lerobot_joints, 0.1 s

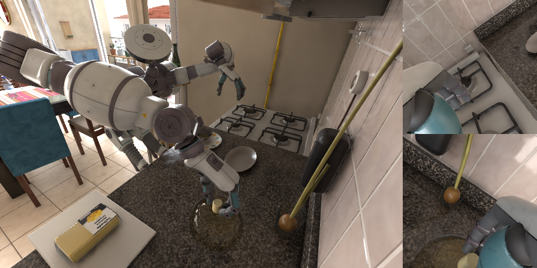R joints 0 129 25 91 106 -39 26, 847 -456 93, 0 0 -100, 100 0 0, 24, tips 22 36 154, 30 79 155, 6 81 155. L joints 141 60 -73 135 80 -96 72, 583 182 171, 0 1 -100, -100 0 0, 104, tips 21 4 153, 30 -120 155, 5 -120 155. Torso joints 279. Camera 978 -771 510, -44 74 -51, 85 53 2
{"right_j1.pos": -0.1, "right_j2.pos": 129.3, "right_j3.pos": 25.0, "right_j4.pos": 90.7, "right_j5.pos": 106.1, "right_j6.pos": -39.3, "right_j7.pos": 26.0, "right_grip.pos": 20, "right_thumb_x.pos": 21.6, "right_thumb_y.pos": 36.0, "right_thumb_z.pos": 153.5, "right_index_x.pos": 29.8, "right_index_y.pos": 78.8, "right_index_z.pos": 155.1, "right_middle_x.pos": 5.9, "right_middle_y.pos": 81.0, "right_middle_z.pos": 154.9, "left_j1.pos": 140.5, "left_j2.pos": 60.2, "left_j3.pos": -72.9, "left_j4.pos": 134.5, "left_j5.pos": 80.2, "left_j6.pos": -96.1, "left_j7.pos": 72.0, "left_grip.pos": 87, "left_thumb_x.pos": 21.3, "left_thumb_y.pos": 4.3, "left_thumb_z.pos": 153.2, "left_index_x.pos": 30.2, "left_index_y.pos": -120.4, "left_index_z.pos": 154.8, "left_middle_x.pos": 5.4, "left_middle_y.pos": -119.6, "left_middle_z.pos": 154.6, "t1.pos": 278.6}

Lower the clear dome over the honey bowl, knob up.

{"right_j1.pos": -0.1, "right_j2.pos": 129.3, "right_j3.pos": 25.0, "right_j4.pos": 90.7, "right_j5.pos": 106.1, "right_j6.pos": -39.3, "right_j7.pos": 26.0, "right_grip.pos": 15, "right_thumb_x.pos": 21.6, "right_thumb_y.pos": 36.2, "right_thumb_z.pos": 153.1, "right_index_x.pos": 29.8, "right_index_y.pos": 75.8, "right_index_z.pos": 155.0, "right_middle_x.pos": 5.9, "right_middle_y.pos": 75.0, "right_middle_z.pos": 154.4, "left_j1.pos": 140.5, "left_j2.pos": 60.2, "left_j3.pos": -72.9, "left_j4.pos": 134.5, "left_j5.pos": 80.2, "left_j6.pos": -96.1, "left_j7.pos": 72.0, "left_grip.pos": 88, "left_thumb_x.pos": 21.1, "left_thumb_y.pos": 5.0, "left_thumb_z.pos": 153.1, "left_index_x.pos": 30.2, "left_index_y.pos": -120.3, "left_index_z.pos": 154.8, "left_middle_x.pos": 5.5, "left_middle_y.pos": -119.3, "left_middle_z.pos": 154.6, "t1.pos": 278.6}
